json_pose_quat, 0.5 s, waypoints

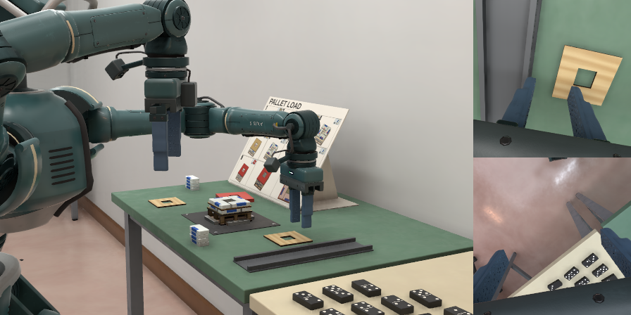R 352 -220 273, 0 0 -100, 0 100 0, 110. L 570 191 59, 1 0 -100, -47 88 -1, 40. Base. Camera 530 -1224 456, -7 98 -18, 100 7 0
{"right": {"position": [0.352, -0.220, 0.273], "rotation": [0.000, 0.000, 1.000, -0.001], "gripper": 0.110}, "left": {"position": [0.570, 0.191, 0.059], "rotation": [0.002, -0.244, 0.970, -0.003], "gripper": 0.040}, "base": [0.000, 0.000, 0.000]}

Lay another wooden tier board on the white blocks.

{"right": {"position": [0.353, -0.221, 0.272], "rotation": [0.000, 0.000, 1.000, 0.000]}, "left": {"position": [0.571, 0.190, 0.059], "rotation": [0.001, -0.244, 0.970, -0.001]}, "base": [-0.009, 0.002, 0.024]}
